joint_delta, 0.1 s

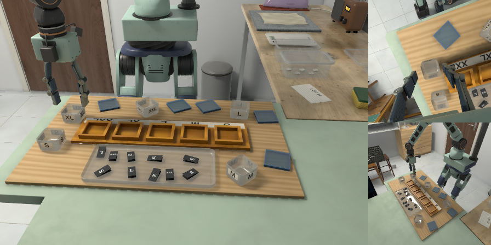R joints 8 37 -24 111 24 37 -40, 438 -204 76, 0 1 -100, 13 99 1, 72. Torso joints 395. Base. Camera 1174 122 492, -83 0 -56, 0 100 0

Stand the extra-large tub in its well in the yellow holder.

R508522514499512478494500 B500500500
